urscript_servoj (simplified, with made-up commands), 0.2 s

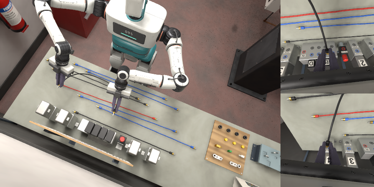R joints 124 49 -117 108 -96 72 -111, 552 -261 185, 47 -9 -88, 18 98 0, 12. L joints 97 28 -90 106 -118 89 -96, 560 97 166, 58 7 -81, -11 99 0, 12. Torso joints 381. Base. Camera 781 214 1241, -33 -1 -94, -37 92 12
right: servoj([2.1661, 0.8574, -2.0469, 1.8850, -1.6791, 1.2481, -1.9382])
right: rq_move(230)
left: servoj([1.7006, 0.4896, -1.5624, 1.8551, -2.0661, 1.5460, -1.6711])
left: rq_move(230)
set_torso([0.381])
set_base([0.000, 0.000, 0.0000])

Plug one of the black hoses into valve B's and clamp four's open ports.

right: servoj([2.0582, 0.8493, -2.0610, 1.8226, -1.7365, 1.1249, -2.0509])
right: rq_move(255)
left: servoj([1.6328, 0.4885, -1.6070, 1.8039, -2.1395, 1.4395, -1.7261])
left: rq_move(255)
